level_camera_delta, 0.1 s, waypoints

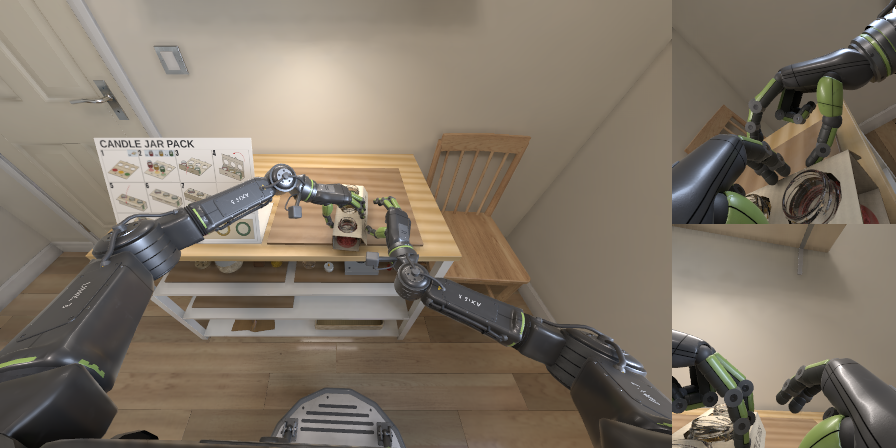R 109 442 464, -40 47 79, 35 -71 60, 62, tips 15 8 124, 24 85 125, 6 85 125, -10 40 66, -21 39 60. L 31 457 466, 34 94 7, -92 35 -17, 75, tips 15 0 124, 23 -90 126, 6 -91 125, -10 -40 66, -21 -39 59. Base. Head 2 46. Camera 532, 0 72 70, 100 0 0

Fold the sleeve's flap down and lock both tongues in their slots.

R498502499500500501506t504495500i500500500m500500500l500501499 L502501500500500499485t503491501i500500500m500499500r500500500l500500500 B500500500 E501500
